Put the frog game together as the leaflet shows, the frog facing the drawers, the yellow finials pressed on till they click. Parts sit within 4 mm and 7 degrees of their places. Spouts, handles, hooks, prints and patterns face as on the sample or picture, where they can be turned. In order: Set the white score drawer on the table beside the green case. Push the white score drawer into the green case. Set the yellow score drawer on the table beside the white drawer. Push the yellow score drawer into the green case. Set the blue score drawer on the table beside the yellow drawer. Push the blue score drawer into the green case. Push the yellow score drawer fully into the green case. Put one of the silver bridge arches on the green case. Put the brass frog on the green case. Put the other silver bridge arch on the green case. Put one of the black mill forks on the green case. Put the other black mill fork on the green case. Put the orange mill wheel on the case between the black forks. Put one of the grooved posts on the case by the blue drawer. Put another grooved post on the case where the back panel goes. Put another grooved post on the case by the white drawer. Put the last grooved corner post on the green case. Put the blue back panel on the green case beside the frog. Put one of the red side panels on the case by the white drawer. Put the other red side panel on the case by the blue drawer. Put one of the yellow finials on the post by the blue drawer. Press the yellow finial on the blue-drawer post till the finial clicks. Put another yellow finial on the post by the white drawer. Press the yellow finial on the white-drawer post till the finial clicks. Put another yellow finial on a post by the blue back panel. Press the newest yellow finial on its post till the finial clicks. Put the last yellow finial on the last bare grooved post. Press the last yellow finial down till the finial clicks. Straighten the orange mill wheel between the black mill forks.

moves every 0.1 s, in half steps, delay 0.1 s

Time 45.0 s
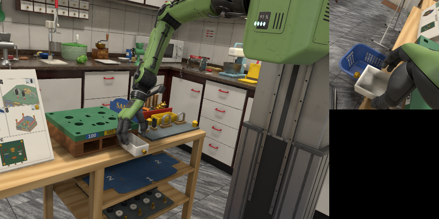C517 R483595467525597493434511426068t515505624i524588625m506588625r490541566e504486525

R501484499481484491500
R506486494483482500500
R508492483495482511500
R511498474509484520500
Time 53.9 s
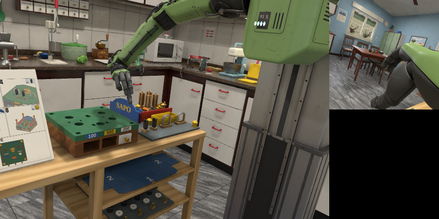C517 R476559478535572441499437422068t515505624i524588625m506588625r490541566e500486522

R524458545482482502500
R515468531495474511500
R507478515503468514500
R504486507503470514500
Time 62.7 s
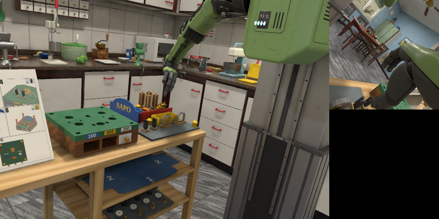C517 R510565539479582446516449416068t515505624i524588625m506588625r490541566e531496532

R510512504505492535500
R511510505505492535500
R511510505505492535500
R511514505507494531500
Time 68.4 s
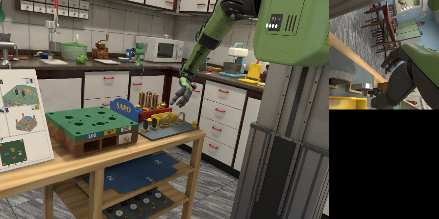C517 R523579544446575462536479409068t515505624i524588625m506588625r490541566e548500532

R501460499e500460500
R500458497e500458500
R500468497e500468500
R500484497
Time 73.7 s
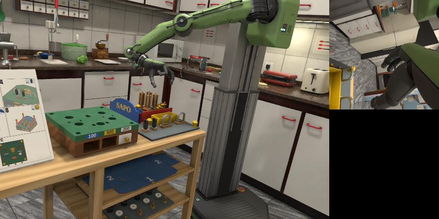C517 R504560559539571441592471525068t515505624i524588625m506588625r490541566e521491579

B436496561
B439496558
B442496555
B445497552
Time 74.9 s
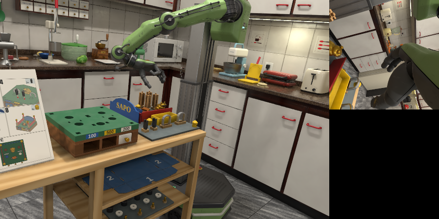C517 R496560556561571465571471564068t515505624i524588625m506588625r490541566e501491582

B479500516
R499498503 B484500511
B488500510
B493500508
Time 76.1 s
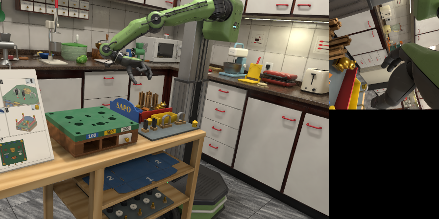C517 R476560573557571458578471555068t515505624i524588625m506588625r490541566e486491596

R501498502 B499500433
B499500439
R500500500 B499500448
R501500499 B500500460
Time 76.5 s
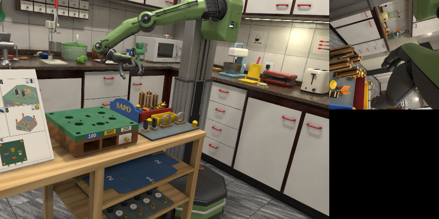C517 R461560595547571447587471539068t515505624i524588625m506588625r490541566e474491615

B500500476
hold
R504500495
hold
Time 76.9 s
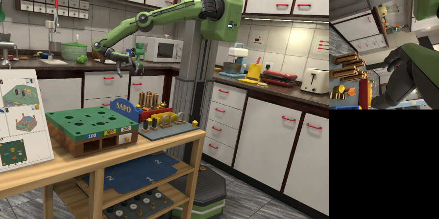C517 R457560602544571445589471534068t515505624i524588625m506588625r490541566e471491624

hold
hold
R508502478508500499500
R518508453518498497500
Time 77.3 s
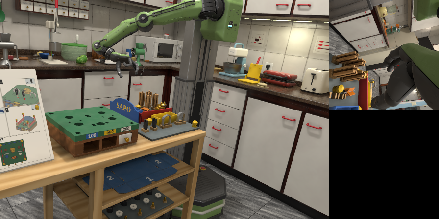C517 R457560601544571445589470534068t515505624i524588625m506588625r490541566e471491623

R530516432524500496500
R538522422530502499500
R545524418533502501500
R550524417533504504500
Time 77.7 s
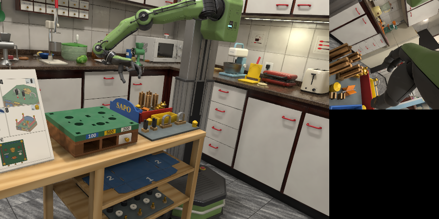C517 R464565586546580460589463527068t515505624i524588625m506588625r490541566e471488615

R555524418535508505500
R558524423533510507500
R560522427532510508500
R562520432532512511500
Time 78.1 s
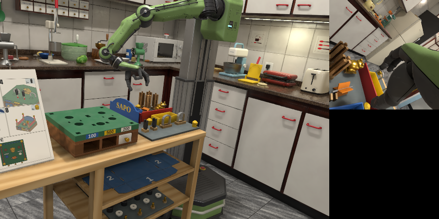C517 R476570570541589479591461512068t515505624i524588625m506588625r490541566e472485604

R565520437531514513500
R565520443528516513500
R564520447526518516500
R563520451524520518500
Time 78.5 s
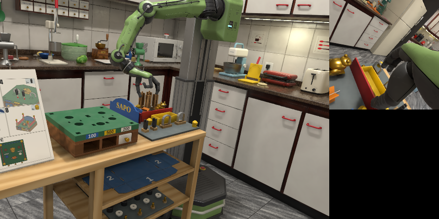C517 R490575557530595497595469494068t515505624i524588625m506588625r490541566e474480593

R564518457522522518500
R563518461519522518500
R562518466515524520500
R558518470513524521500
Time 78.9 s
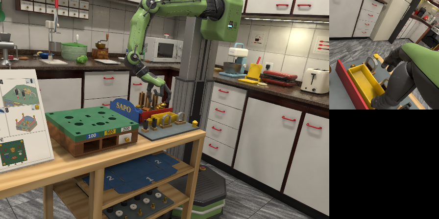C517 R503579548517598509596485475068t515505624i524588625m506588625r490541566e477476585

R554518475511524522500
R548518480505524522500
R537518484497520523500
R526516488491516526500
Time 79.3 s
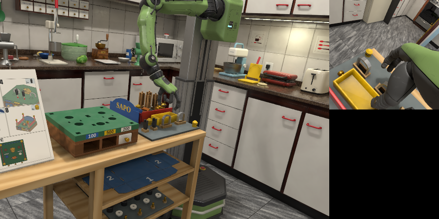C517 R514583543503599513591503458068t515505624i524588625m506588625r490541566e480472578

R520512491488514527500
R519508492487512525500
R518504494488512524500
R514500496488512524500
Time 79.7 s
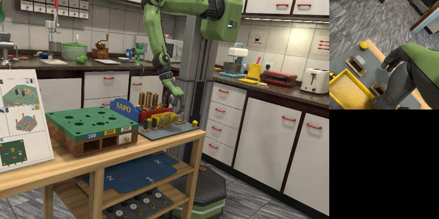C517 R518585541485599506584516448068t515505624i524588625m506588625r490541566e482469574

R514494499485512524500
R512490502484512523500
R505490507483512517500
R500492510484510510500
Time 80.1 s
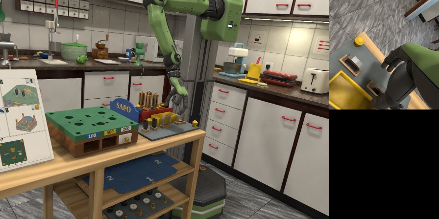C517 R520584541468595498575524439068t515505624i524588625m506588625r490541566e485468571

R500500510489508501500
R502510510492504491500
R506512502498504483500
R507510495504504480500
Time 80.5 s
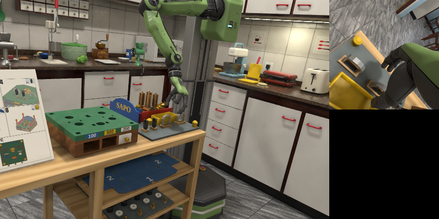C517 R520585543470595492572517433068t515505624i524588625m506588625r490541566e479474580

R511508493500502482500
R514510496494504485500
R508506499495502491500
hold
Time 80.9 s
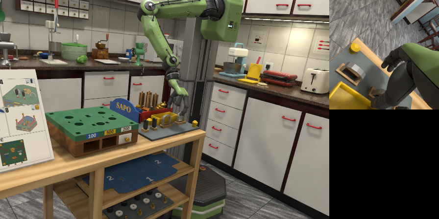C517 R523587541482598492572508431068t515505624i524588625m506588625r490541566e476480588

hold
hold
hold
R502500501
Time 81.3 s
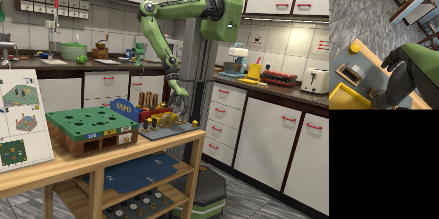C517 R523587541482598492572507431068t515505624i524588625m506588625r490541566e476481589

R499508504497502497500
R495522506495502491500
R494532508492502488500
R494536508490502490500
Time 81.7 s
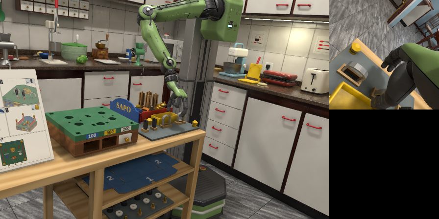C517 R522590542486599489572502430068t515505624i524588625m506588625r490541566e475485594

R498534506489502494500
R500528503491502495500
R502518501494502498500
R500508500
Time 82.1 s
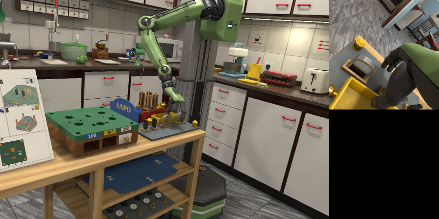C517 R522597543491598483570494429068t515505624i524588625m506588625r490541566e476497606

hold
R500500500
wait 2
R508500494497500500500
R516500487493502499500
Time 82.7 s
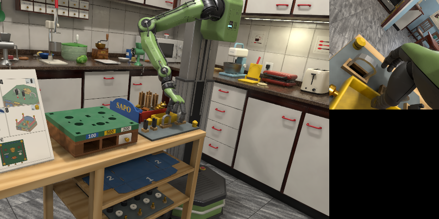C517 R522597543491598482570494429068t515505624i524588625m506588625r490541566e476499607

R517500486
R514500486496502499500
R509500492t500501500
R505500497498500499500
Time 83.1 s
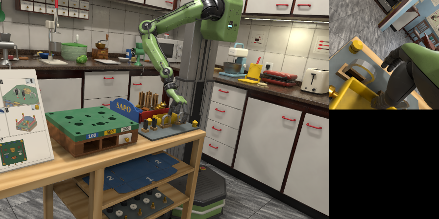C517 R525597540491597479569491428068t515505624i524588625m506588625r490541566e478503609

hold
R500500500
R500498500
R499486502503498503500t500502500
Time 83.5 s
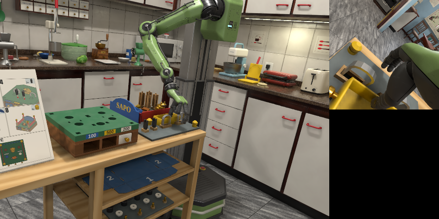C517 R526597540492597478569490429069t515504624i524588625m506588625r490541566e478503609

R495474503507498504500
R487472510515500504500t500501500
R482476519517500504500
R477482525519500508500
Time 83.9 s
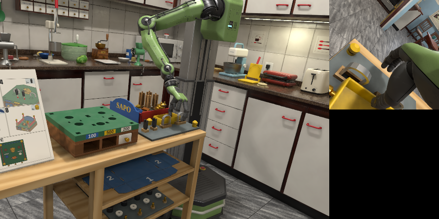C517 R524593541490598484570495429067t515506624i524588625m506588625r490541566e476495603

R473488527520502511500
R476490527518504512500t500499500
R479492522514506514500
R485492519510506513500
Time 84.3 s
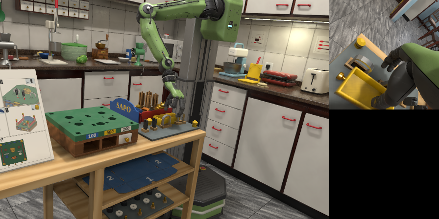C517 R519590547482598498569511428067t515506624i524588625m506588625r490541566e475481591

R487494515505504512500
R495496509504502508500
hold
R500500500
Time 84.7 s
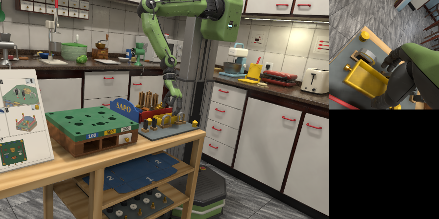C517 R516589550474597503565520427068t515505624i524588625m506588625r490541566e477476585

hold
hold
hold
R500506500501498493500
R497512500501496486500
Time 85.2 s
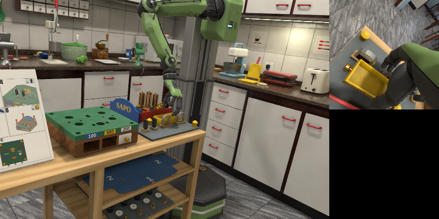C517 R516589550474597504565520427068t515505624i524588625m506588625r490541566e477476585

R494518501498494480500
R494522501492494481500
R496524502489498485500
R497524503488500490500
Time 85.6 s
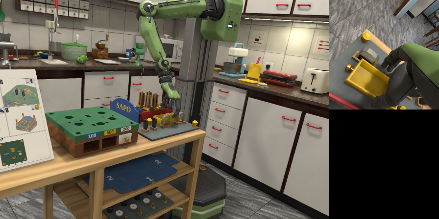C517 R515593550486599501570511429068t515505624i524588625m506588625r490541566e474482593

R500522503489502494500
R502518501493502496500
R502510501
R502504501498500499500
